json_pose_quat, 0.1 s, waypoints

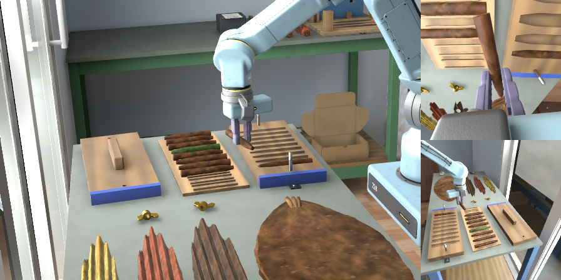R 547 56 100, 0 0 -100, -97 -26 0, 15. Camera 813 1495 627, -13 -93 -34, -99 16 -5
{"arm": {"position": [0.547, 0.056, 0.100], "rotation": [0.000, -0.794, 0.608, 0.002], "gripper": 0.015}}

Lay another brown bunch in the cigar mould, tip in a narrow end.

{"arm": {"position": [0.522, 0.045, 0.100], "rotation": [-0.002, -0.559, 0.829, 0.003], "gripper": 0.012}}
